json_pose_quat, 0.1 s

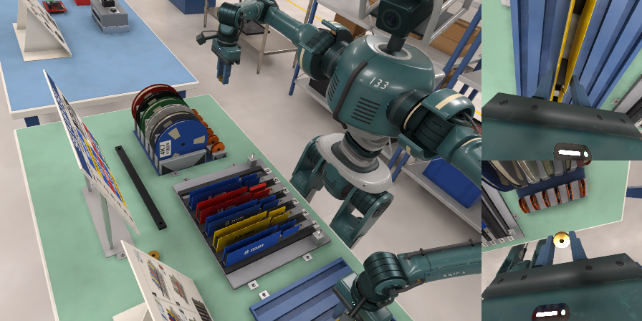R 320 -369 216, 0 0 -100, -1 -100 0, 29. L 414 416 48, 1 0 -100, 1 -100 0, 35. Base. Camera 874 527 783, -46 -59 -66, -85 50 14
{"right": {"position": [0.320, -0.369, 0.216], "rotation": [0.000, 1.000, -0.005, -0.002], "gripper": 0.029}, "left": {"position": [0.414, 0.416, 0.048], "rotation": [0.000, -1.000, -0.006, -0.005], "gripper": 0.035}, "base": [0.000, 0.000, 0.000]}

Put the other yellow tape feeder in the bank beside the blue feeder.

{"right": {"position": [0.320, -0.369, 0.217], "gripper": 0.000}, "left": {"gripper": 0.000}}
